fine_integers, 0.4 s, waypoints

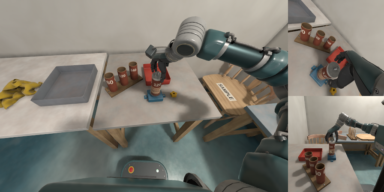R 496 -57 182, -1 0 -100, 92 39 -1, 66, tips 15 6 124, 23 87 125, 6 87 125, -10 40 66, -22 39 59. Base. Camera 128 -1 488, 61 2 -79, 3 -100 0
49595,-5666,18232,-17314,-26114,69,6575,1473,645,12419,2335,8748,12512,611,8692,12497,-997,4035,6600,-2172,3938,5948,0,0,0

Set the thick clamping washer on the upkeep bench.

49706,-5554,17968,-17317,-26108,46,5526,1473,1245,12419,2335,8148,12512,611,8193,12497,-1005,4053,6595,-2146,3934,5913,-5,0,2
